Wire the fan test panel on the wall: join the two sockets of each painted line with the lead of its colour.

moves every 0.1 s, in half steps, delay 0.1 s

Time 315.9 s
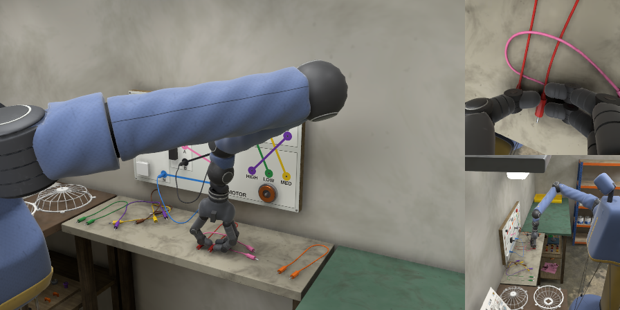C517 R483673574488598515597514481004t500486659i515512660m485513659e540535480

Ri500495500
Ri500495500m500502502
Ri500495500
Ri500495500m500502502
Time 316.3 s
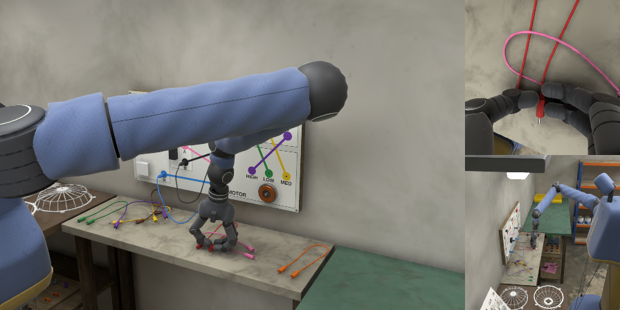C517 R483673574489598515597514481004t500483659i515507660m485514658e540536480

Rt500504499i500498499m500500501
R494500500
R494484500t500504498i500499498m500499501
R496464500500502500500
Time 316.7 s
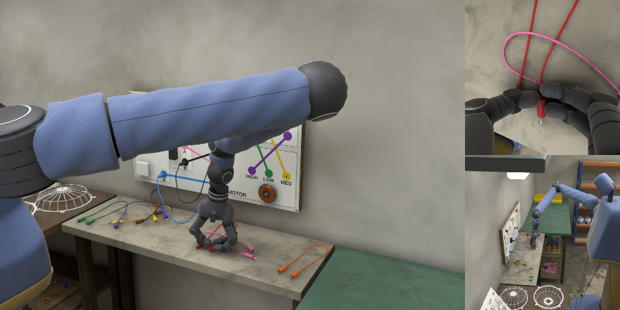C517 R483673574488598515597514481003t500485658i515506660m485514659e540535480

R498436498500510500500t500503499e500466482
R500414496498522500500t500504498i500497499m500497499e498454480
R502394496496544500500e496448478
R504382496492566502500t500505497i500496498m500496498e496452478
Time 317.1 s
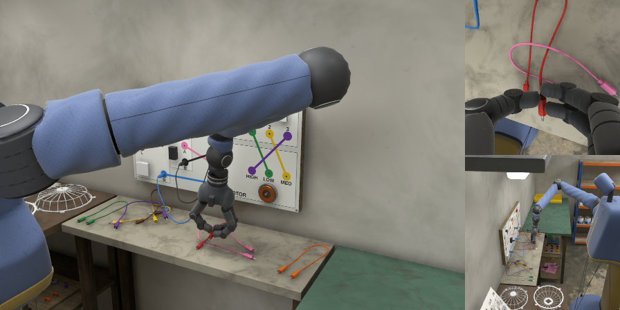C517 R483658574490598516594514468002t500486658i515506660m485515660e540528476

R506384498492580502500e496466484
R506392498490584504500t500506497m500495498e494466492
R508394498490588506500i500495497e490458496
R508392498492590506500t500507497e488454496
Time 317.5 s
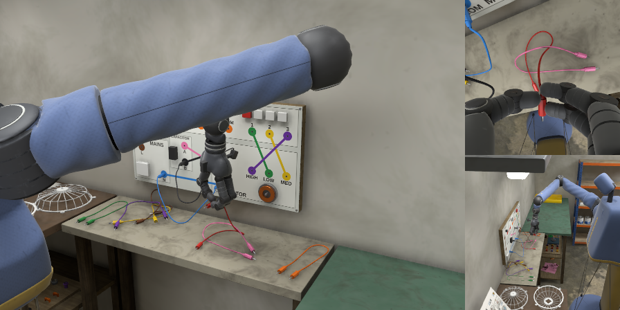C517 R485634573497599514558513420002t500486658i515506660m485514660e539519472

R508390498494592506500t500507496i500494497m500494497e488456492
R506388498494594508500t500508496e488458492
R502388500496596510500t500508495i500493496m500493497e488460492
R498390502498596510500t500509495e488462490
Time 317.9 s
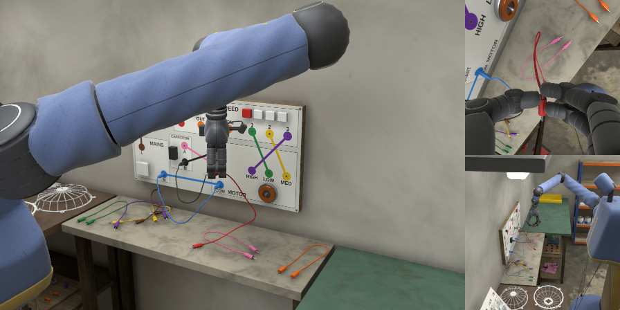C517 R488610573499599511491510401001t500486659i515505660m485514660e536508469

R496392504498596510500m500492497e486462492
R494392506500596510500t500510494i500492496m500492496e486464494
R490392506504596508500m500491496e488464492
R490392504506596508500t500511493i500491495e482456490
